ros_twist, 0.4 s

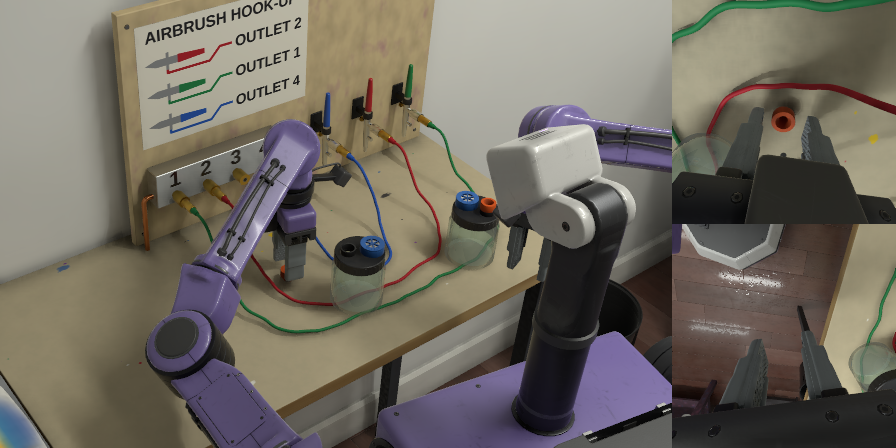R 322 -180 141, 0 -1 -100, 86 51 0, 35. L 569 73 34, 0 0 -100, 100 -6 0, 40. Base. Camera -519 577 1023, 70 -37 -61, -44 -90 5

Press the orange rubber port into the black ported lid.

right_twist: {linear: {x: 0.000, y: 0.000, z: 0.000}, angular: {x: 0.00, y: 0.00, z: 0.00}}
right_gripper: {position: 0.035}
left_twist: {linear: {x: 0.001, y: 0.000, z: -0.012}, angular: {x: 0.00, y: 0.00, z: 0.00}}
left_gripper: {position: 0.040}
cmd_vel: {linear: {x: 0.000, y: 0.000}, angular: {z: 0.000}}
